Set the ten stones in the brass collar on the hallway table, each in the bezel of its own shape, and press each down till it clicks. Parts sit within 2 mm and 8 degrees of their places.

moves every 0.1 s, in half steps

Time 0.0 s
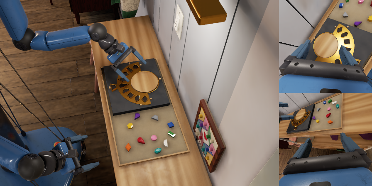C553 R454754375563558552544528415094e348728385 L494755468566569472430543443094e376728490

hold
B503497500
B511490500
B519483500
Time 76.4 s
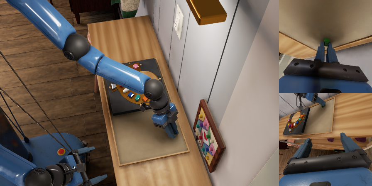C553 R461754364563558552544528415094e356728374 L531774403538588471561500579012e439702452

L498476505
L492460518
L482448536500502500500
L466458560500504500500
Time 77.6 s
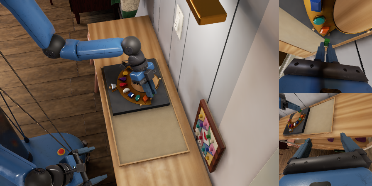C553 R461754364563558552544528415094e356728374 L509760445536588468566500575012e410723475

L453502591500506500500
L453504589500506500500
L453504589
L453504589502504499500
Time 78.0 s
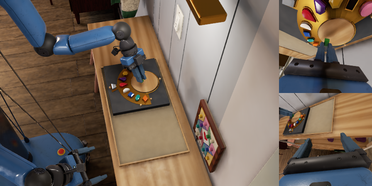C553 R461754364563558552544528415094e356728374 L499761462535588466569500572012e399726480

L453506589
L457512579500504500500
L466518564501504502500
L480522541
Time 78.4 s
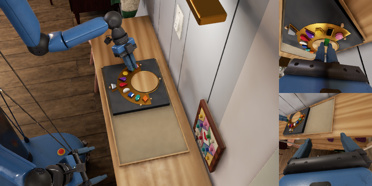C553 R461754364563558552544528415094e356728374 L489763480534587465571500570012e393727482

L492524518
L497514503
L500504500
hold
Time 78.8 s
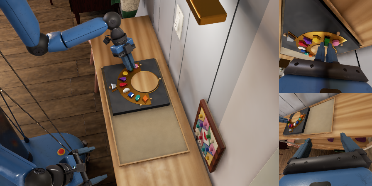C553 R461754364563558552544528415094e356728374 L488767484533588466571500570012e392727482

hold
L498502501
L497506503499500498500
L499510503
L500512500
